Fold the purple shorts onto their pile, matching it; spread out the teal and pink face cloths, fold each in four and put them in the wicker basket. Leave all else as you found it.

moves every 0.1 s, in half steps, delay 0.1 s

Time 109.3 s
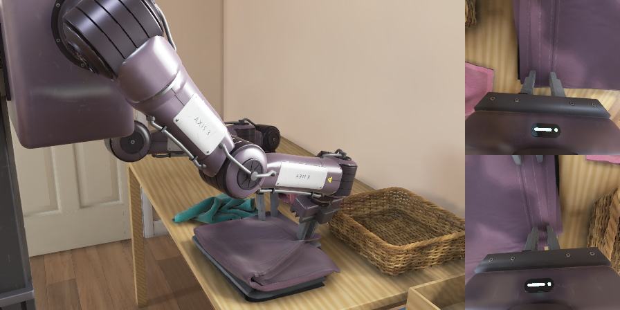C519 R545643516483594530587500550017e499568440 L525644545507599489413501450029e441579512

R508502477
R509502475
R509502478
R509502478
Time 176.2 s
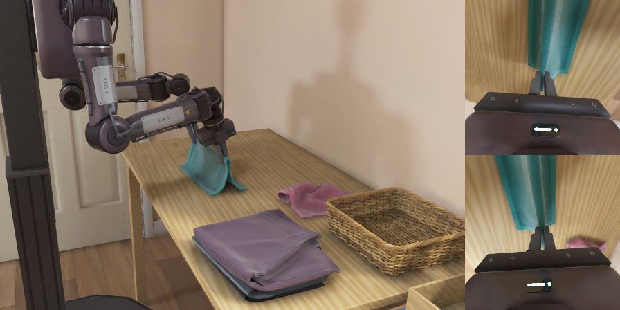C519 R496629615525596512587472541006e422585544 L470629669525596512413527459007e366585663

R532458516508500486500 L534456517506500485500
R536456517508500486500 L536456517506500485500
R535458515505500487500 L535458515505500487500
R520472509503500493500 L520476509503502493500
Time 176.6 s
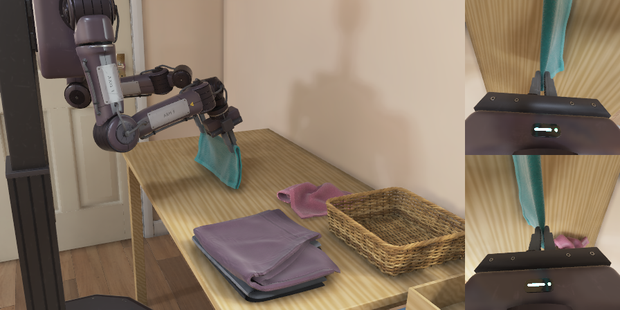C519 R503620619535592517584461539006e428585542 L478620673535592517417539461006e369585667

R506490502 L506492502
R498498499501500498500 L498498499501500498500
hold
hold
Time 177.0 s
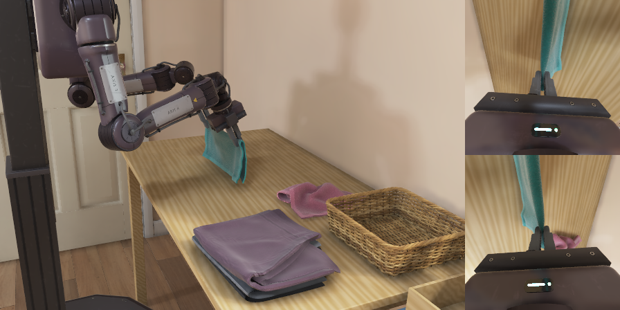C519 R506617620538591518582458538006e430584542 L481617674538591518418542462006e371585668

hold
hold
hold
hold
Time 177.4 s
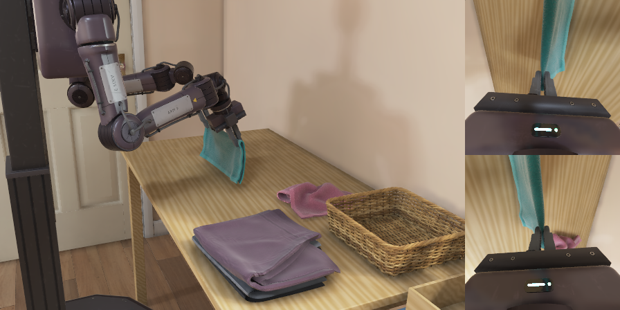C519 R506617620538591518582458538006e430584542 L481617674539591518418542462006e371585668

hold
hold
hold
hold
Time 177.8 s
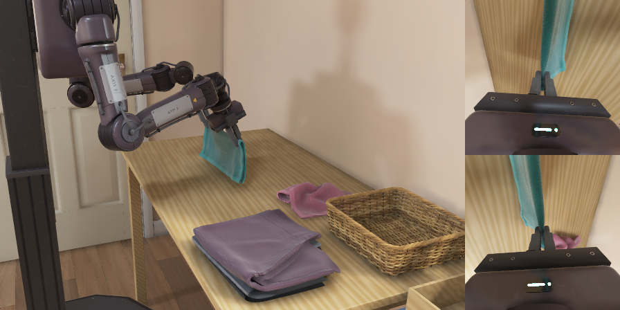C519 R506617620538591518582458538006e430584542 L481617674539591518418542462006e371585668

hold
hold
hold
hold
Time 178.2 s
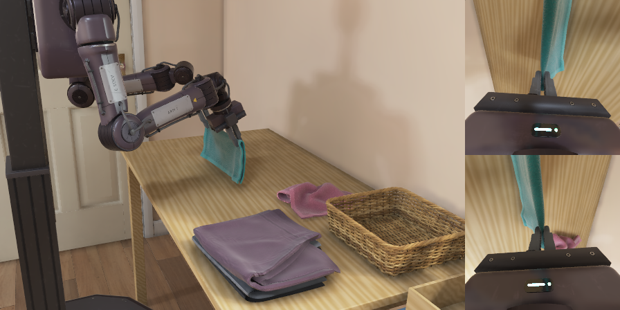C519 R506617620538591518582458538006e430584542 L481617674539591518418542462006e371585668

hold
hold
hold
hold
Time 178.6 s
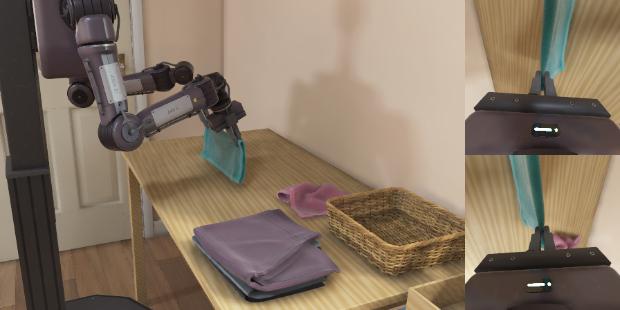C519 R506617620538591518582458538006e430584542 L481617674539591518418542462006e371585668

hold
hold
hold
hold
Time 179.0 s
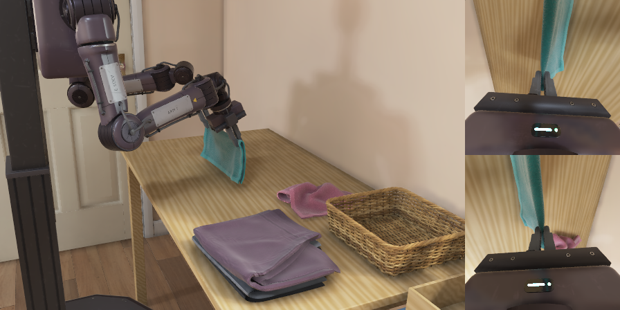C519 R506617620538591518582458538006e430584542 L481617674539591518418542462006e371585668

hold
hold
hold
hold
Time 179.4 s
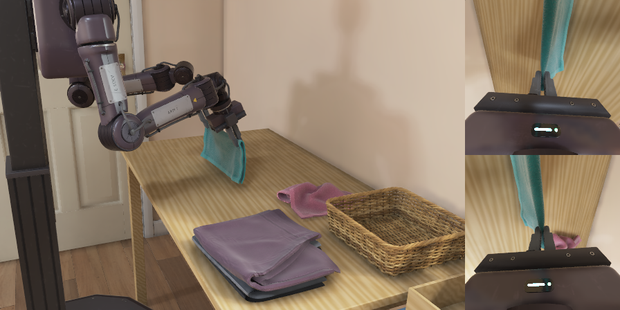C519 R506617620538591518582458538006e430584542 L481617674539591518418542462006e371585668

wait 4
R491510496 L491510496
R483520493501500498500 L482520492501500498500
R479522489 L476524490
R473522486502500496500 L474522489502500496500
